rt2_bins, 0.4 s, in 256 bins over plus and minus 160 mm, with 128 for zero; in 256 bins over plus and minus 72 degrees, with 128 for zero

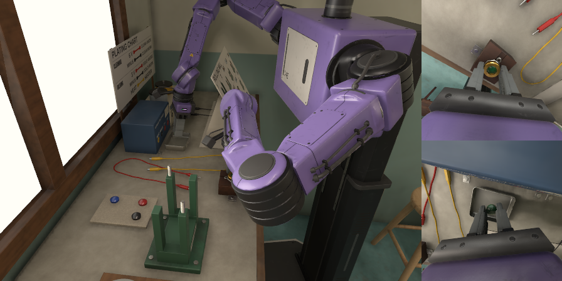R 443 -224 853, 17 2 -98, 16 -99 1, 23. L 284 47 856, 0 0 -100, 23 -97 0, 35. Base. Camera 431 726 1377, -10 -85 -51, -99 11 1

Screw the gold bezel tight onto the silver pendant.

0 128 128 128 128 128 128 215 128 128 128 128 128 42 255 128 128 128
